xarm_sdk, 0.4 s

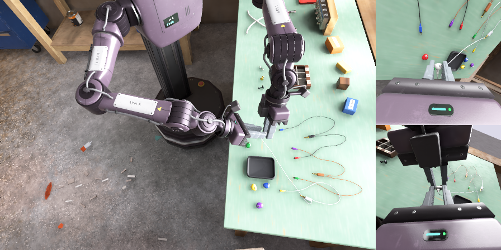R 659 -65 76, 46 73 -50, 89 -36 29, 20. L 673 -42 66, 23 -31 -92, 83 -43 35, 20. Camera 868 -389 783, -48 19 -86, 59 79 -15
right.set_servo_cartesian([658.5, -65.3, 75.5, 150.5, -54.6, 92.4])
right.set_gripper_position(156)
left.set_servo_cartesian([673.4, -41.9, 65.9, 159.2, 9.3, 59.0])
left.set_gripper_position(157)

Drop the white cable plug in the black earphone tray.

right.set_servo_cartesian([658.3, -66.1, 75.5, 150.6, -54.6, 92.3])
right.set_gripper_position(63)
left.set_servo_cartesian([673.5, -41.8, 65.6, 159.2, 9.3, 59.0])
left.set_gripper_position(105)
